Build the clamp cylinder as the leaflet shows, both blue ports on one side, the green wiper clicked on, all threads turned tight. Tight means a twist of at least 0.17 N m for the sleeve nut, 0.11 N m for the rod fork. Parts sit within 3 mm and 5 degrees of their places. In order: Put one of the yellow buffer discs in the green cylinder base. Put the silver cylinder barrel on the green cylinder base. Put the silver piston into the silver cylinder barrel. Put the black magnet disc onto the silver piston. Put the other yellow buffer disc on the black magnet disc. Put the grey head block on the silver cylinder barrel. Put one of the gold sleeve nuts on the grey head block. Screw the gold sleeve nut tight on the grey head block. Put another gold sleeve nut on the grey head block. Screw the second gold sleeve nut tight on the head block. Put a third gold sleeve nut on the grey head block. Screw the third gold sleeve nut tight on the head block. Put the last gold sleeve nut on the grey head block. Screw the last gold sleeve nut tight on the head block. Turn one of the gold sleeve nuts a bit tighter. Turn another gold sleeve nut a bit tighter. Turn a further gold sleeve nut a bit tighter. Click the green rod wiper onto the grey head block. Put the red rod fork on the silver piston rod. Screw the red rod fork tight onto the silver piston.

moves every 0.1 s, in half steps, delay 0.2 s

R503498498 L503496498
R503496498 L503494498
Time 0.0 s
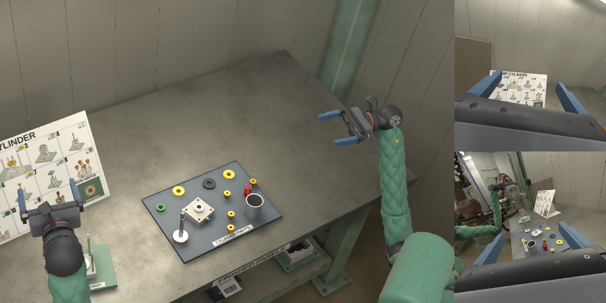C547 R621838594405507471471505596110e707939550 L428801491465507594594500535110e471914404

R502490499e496494500 L503488498e501496502
R502482499e496486500 L503482498e502488503
R503476498e497478499 L503476498e502482503
R503470498e497474499 L503470498e502476503
R504464500e497466499 L503462498e501468502
R503458501e496460500 L502456499e501462502
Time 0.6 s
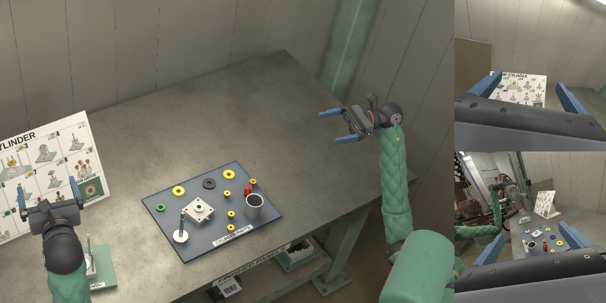C547 R621833594405507471471506596110e707934550 L428797491466507594594500535110e471910404

R503452498e497456502 L503450498e499458503
R503446498e494452506 L503444498e497452502
R503450498e496454505 L503448498e498454501
R502454499e497458502 L503452498e500458500
R502456499e496458500 L503456501e501462502
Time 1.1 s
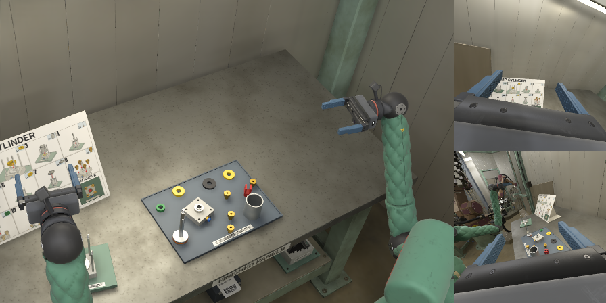C547 R621821594405507470471505595110e707922551 L428784491465507594594500535110e470898404

R503456498e496458500 L502456499e502462503
R503456498e496460500 L503456498e502462503
R503458498e497460499 L503456498e501462502
R502458499e496460500 L503454498e501462502
R502458499e496460500 L503456498e502462503
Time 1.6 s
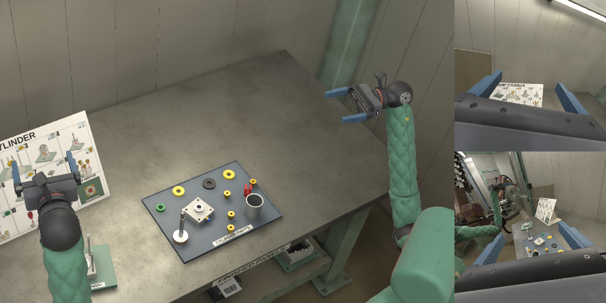C547 R621811594405507471471506596110e707911551 L427774491466507594594500535110e470886404

R504454500e496458500 L503454498e501460502
R504456500e496458500 L503454498e502460503
R503460498e496462498 L503458498e502464503
R503456498e496458500 L504454500e501460502
R503454498e496456500 L503454498e501460502
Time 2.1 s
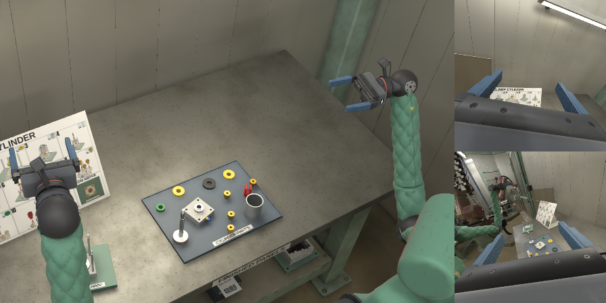C547 R621799594405507471471506596110e707900551 L427762491466507594594500535110e470875404

R503454498e496456500 L503454498e502460503
R503456498e496458500 L503454498e502460503
R502456499e496458500 L503452498e501460502
R502456499e496458500 L503454498e502460503
R503454498e496456500 L503452498e502460503
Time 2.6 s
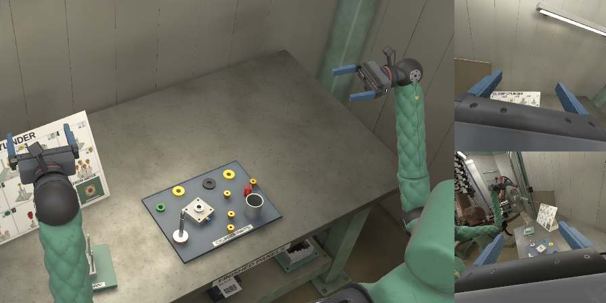C547 R621787594405507471471505596110e707889551 L427751491466507594594500535110e470864404

R504452500e495456503 L505450497e499458503
R504456500e496458500 L505456497e501462502
R503458498e496460500 L503458498e502464503
R503458498e495460499 L502456499e502462503
R503456498e496458500 L503454498e502460503
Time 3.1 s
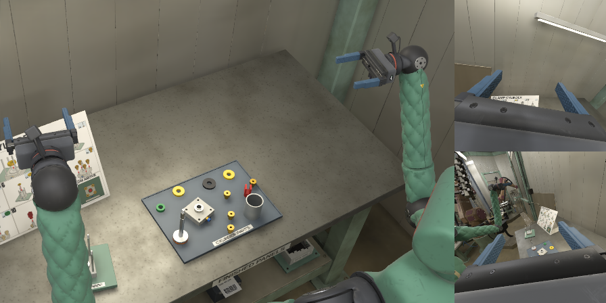C547 R621777594405507471471506596110e707877551 L428741491466507594594500535110e470853404

R503456498e496458500 L505454497e501460502
R503454498e494456501 L505452497e499458503
R503456498e494458501 L503456498e502462503
R503454498e494456501 L504452500e500458504
R503454498e496456500 L504452500e499458503
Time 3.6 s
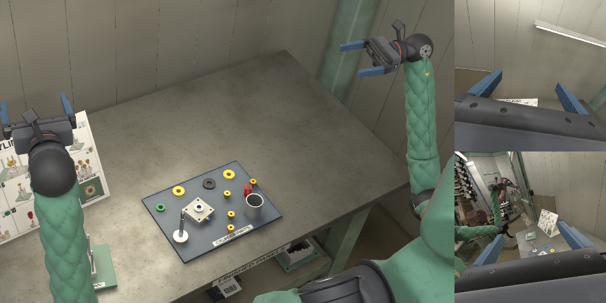C547 R621766594405507471471506596110e707866551 L427729491466507594594500535110e470841404

R504454500e496456500 L503452498e501458502
R504454500e496456500 L503454498e502460503
R503454498e494456501 L503452498e500458504
R503456498e494458501 L505454497e500460504
R503456498e494458501 L503454498e501460502
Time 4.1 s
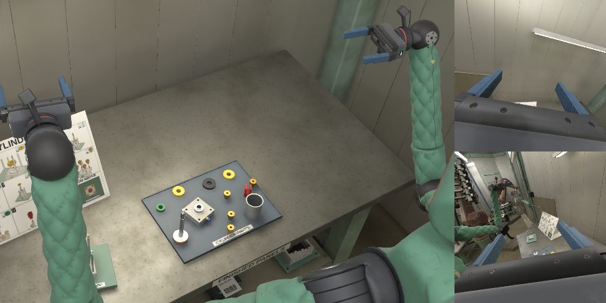C547 R621754594405507471471505596110e707855551 L427718491466507594594500535110e470830404

R503460498e495460499 L503458498e504464502
R503466498e497464495 L503464498e507470505
R503474498e495472496 L505474497e506478506
R503480498e495480499 L505480497e502484503
R504488500 L504486500
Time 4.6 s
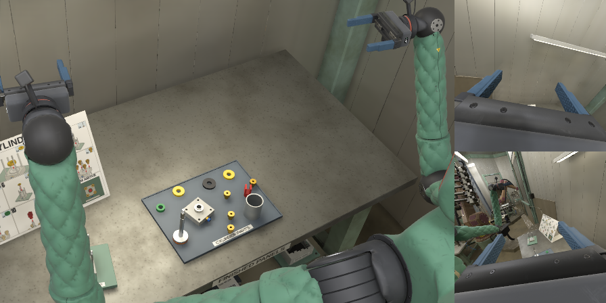C547 R621744594405507471471505596110e708845550 L427708491465507594594500535110e471821404

hold
hold
hold
hold
hold
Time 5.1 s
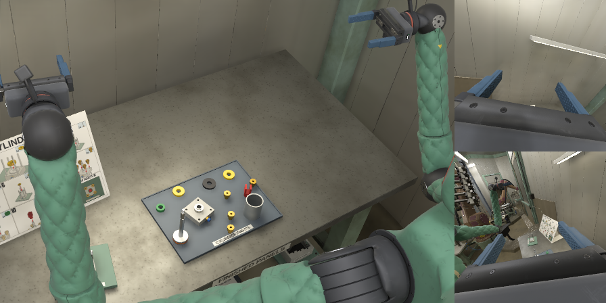C547 R621743594405507471471506596110e708844550 L427706491466507594594500535110e471819404

B500504500
B500512500
B500522500
B500531500
B500539500
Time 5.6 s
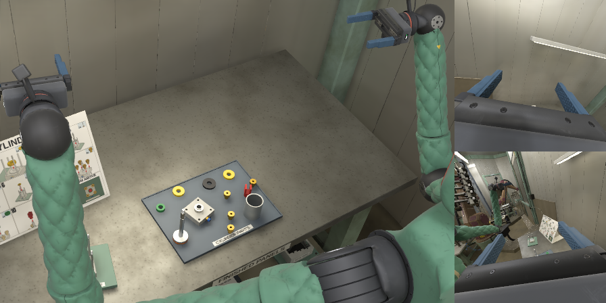C547 R617743593405507470471506595110e703844549 L424706490465507594594500535110e467820402

B500544500
B500546500
B500547500
B501543500
B501538500
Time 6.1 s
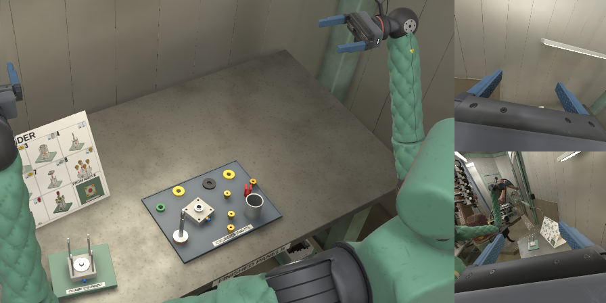C547 R594743583405507471471505596110e682844540 L401707481466507594594500535110e445820394

B500530500
B500522500
B500511500
hold
hold
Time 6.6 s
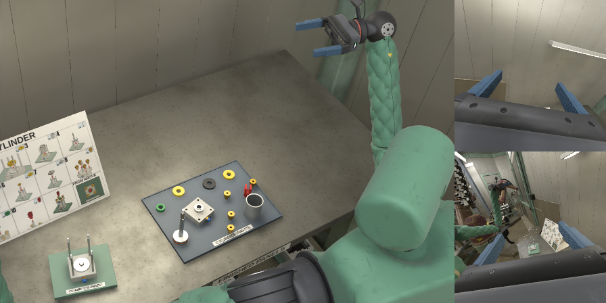C547 R581743579405507471471505596110e669844535 L388707476466507594594500534110e432819389

hold
hold
R494496494
hold
hold
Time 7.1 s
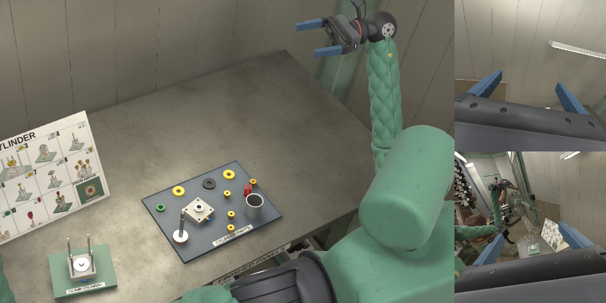C547 R582743579405507471471506596110e669844535 L389706476466507594594500535110e432819389

hold
R506498499
L506496499 E488503
E462508
E431514
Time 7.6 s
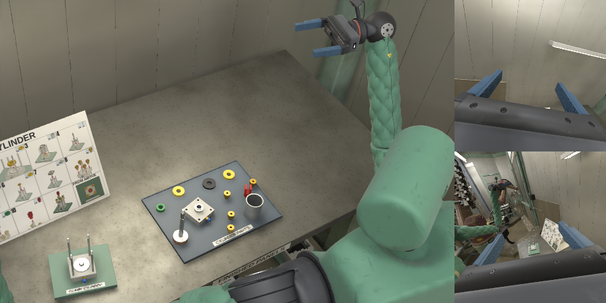C547 R582743579405507471471506596110e669844535 L389706476466507594594500534110e432819389

E411519
L503496498 E412519
E434514
hold
hold
